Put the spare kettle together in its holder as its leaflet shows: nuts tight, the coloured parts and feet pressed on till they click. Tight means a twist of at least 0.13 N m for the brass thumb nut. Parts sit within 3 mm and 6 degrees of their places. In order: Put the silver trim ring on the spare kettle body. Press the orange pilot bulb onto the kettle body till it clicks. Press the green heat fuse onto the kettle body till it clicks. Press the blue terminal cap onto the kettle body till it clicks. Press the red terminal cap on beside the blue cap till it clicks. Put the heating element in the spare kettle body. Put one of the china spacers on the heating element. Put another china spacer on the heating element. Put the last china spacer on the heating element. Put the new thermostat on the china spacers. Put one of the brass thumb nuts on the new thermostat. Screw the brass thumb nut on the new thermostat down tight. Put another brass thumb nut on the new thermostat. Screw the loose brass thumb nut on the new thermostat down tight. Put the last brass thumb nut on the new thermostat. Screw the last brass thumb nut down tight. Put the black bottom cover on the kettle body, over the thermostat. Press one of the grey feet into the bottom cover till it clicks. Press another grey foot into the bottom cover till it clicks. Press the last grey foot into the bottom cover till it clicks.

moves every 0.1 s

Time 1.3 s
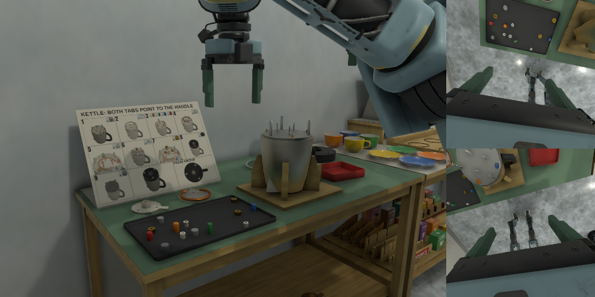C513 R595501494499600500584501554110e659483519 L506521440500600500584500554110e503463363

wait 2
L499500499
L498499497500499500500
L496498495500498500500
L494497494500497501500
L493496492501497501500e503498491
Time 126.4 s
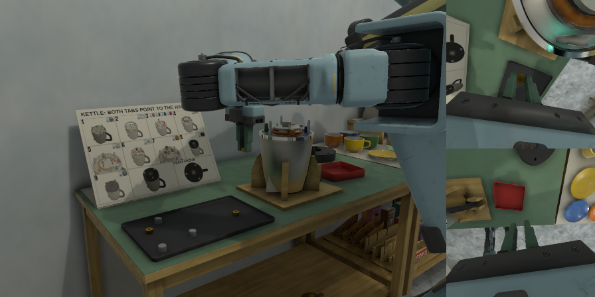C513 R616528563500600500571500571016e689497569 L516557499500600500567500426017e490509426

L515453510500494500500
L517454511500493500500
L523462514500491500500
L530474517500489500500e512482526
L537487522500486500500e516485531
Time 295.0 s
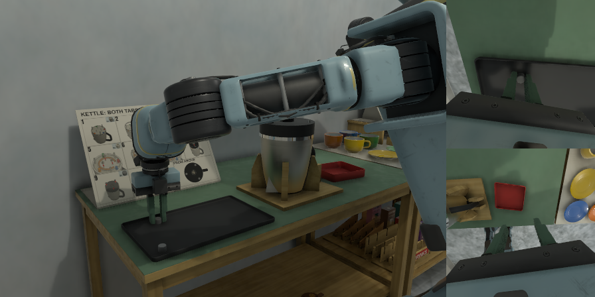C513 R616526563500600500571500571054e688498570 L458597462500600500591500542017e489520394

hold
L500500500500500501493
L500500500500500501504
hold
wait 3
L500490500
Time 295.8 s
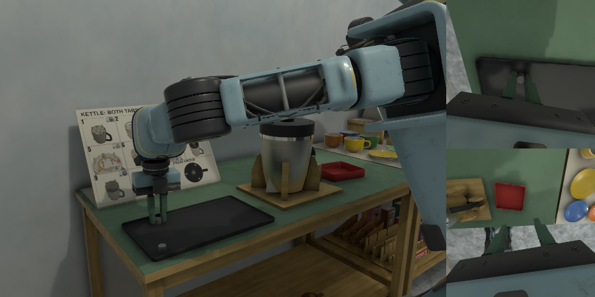C513 R616526563500600500571500571054e688498570 L459596462499600500591501542017e489520394

L502479501
L510468506500500499500
L519463510e498484498
L528464514e498484500
L535469517e498487504
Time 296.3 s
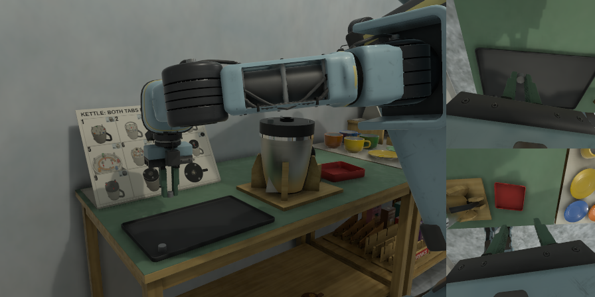C513 R616526563500600500571500571054e688498570 L468579467499600500591501542017e488513392

L538471519
L538471519
L538470519
L538470519
L538471520500500499500
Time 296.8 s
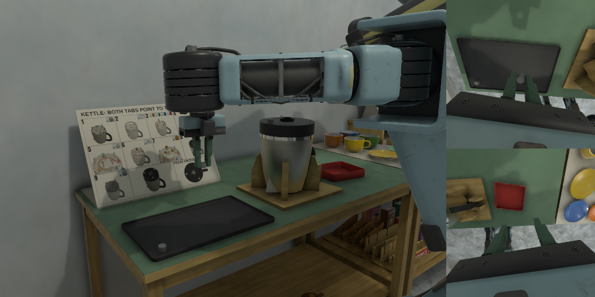C513 R616526563500600500571500571054e688498570 L489563476499600500591501542017e487508397

L539471520
L539470519e500485523
L538470518
L537471519
L538471519
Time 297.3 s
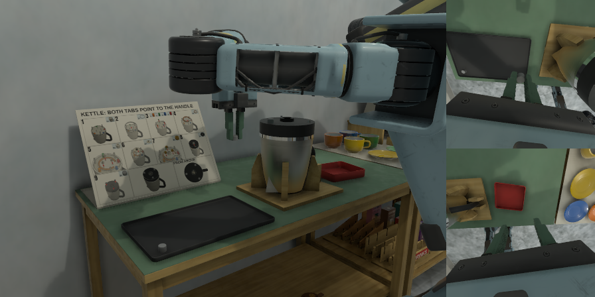C513 R616526563500600500571500571054e688498570 L510547486499600499591501542017e488501410

L539470519
L539471519e507481531
L540474519e509481532
L542480520500500499500e511486534
L544487521e514488537
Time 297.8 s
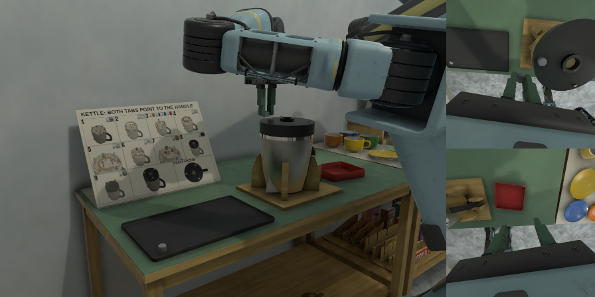C513 R616526563500600500571500571054e688498570 L532533495499600499591501542017e492492428

L545494522
L546497522
L546496522
L545497522
L541498520
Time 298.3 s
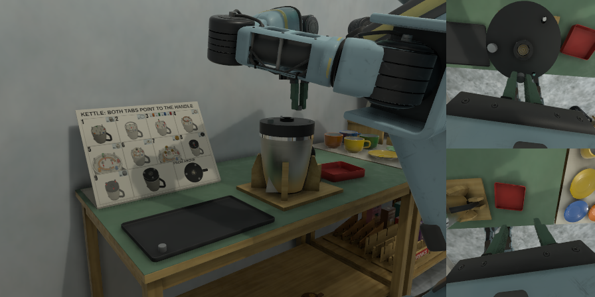C513 R616526563500600500571500571054e688498570 L555532506499600499591501542017e503488449

L529504513
L515509507e508499510
L505508502e503501504
Le501500501
hold
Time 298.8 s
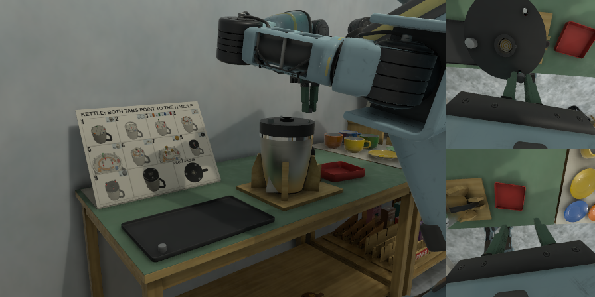C513 R616526563500600500571500571054e688498570 L563534509500600499591501542017e508488455

hold
hold
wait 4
L500501500
L500503499
L500505498
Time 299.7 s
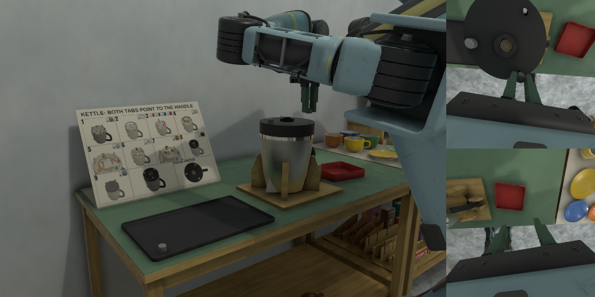C513 R616526564500600500571500571054e689498570 L563535509500600499591501542017e508488455

L500506498
L500506499
L501505500
L501505500
L500506500
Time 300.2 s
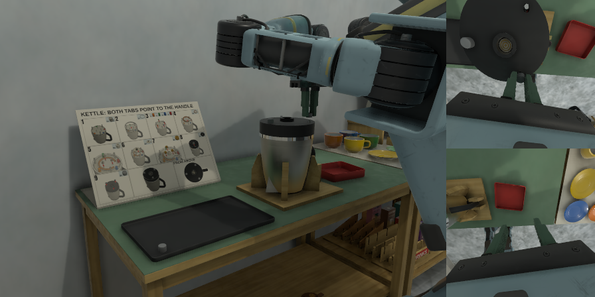C513 R616526563500600500571500571054e689498570 L563537509500600499591501542017e507490455

L500506500
L500506500
L500506500
L500506500
L500505500
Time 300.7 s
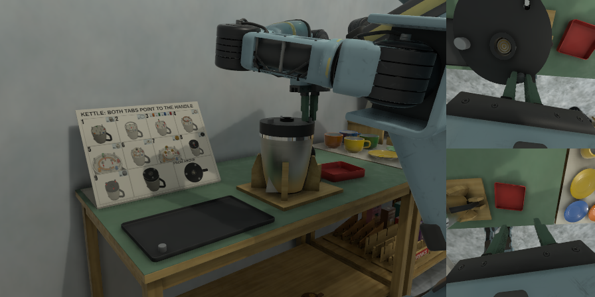C513 R616526563500600500571500571054e689498570 L563541509500600499591500542017e507492455

L500506500
L500506500
L500500500
hold
hold
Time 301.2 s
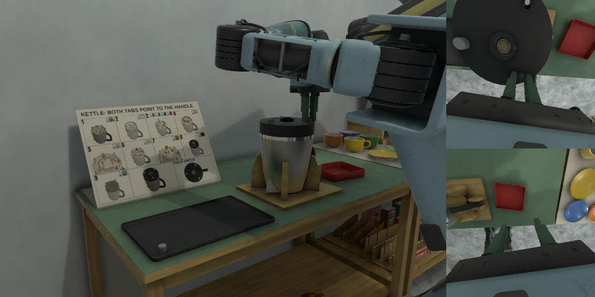C513 R616527564500600500571500571054e689498570 L563541509500600499591500542017e507492455

hold
hold
hold
L500500500500500500514
L500500500500500500509
hold
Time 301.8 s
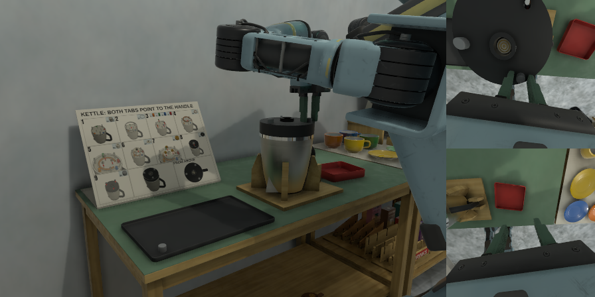C513 R616526563500600500571500571054e689498570 L563541509500600499591501542026e507492455

hold
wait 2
L499490500
L497480498501500500500
L485479487501503500500
L472485476500506500500
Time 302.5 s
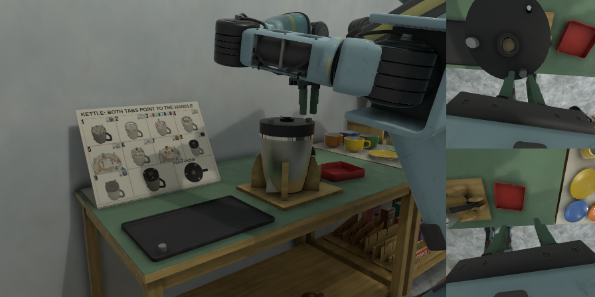C513 R616526564500600500571500571054e689498570 L561535507499600500591500540026e505489452

L463492468500506499500
L461498466500507499508
L460503465500508500500e477507453
L460506466500508500500e480506450
L461511466499507500500
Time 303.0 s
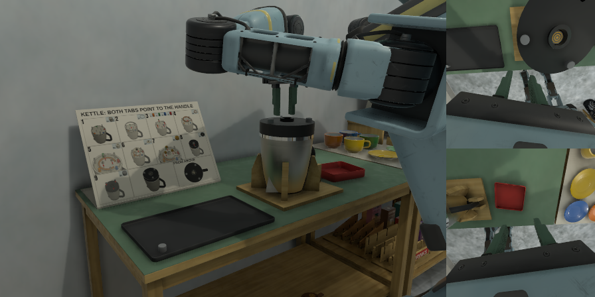C513 R616526564500600500571500571054e689498570 L539534489500600501596500528034e492492428

L461516466499507500500
L462520468500507500500
L463522469500506501500
L464524469500506501500
L465525469500507500500
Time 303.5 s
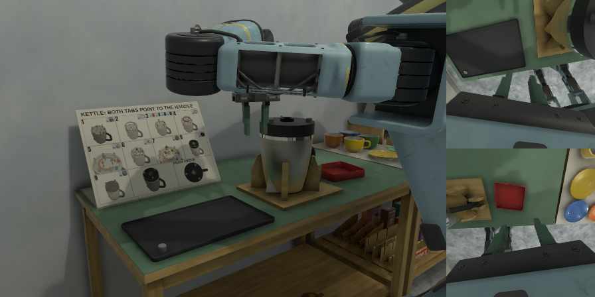C513 R616526563500600500571500571054e689498570 L519545472500600501599500515034e487501401

L464525468499507500500
L464525468499506501500e506508456
L464524469500506501500e509505459
L464524469500507500500
L464524468500507500500
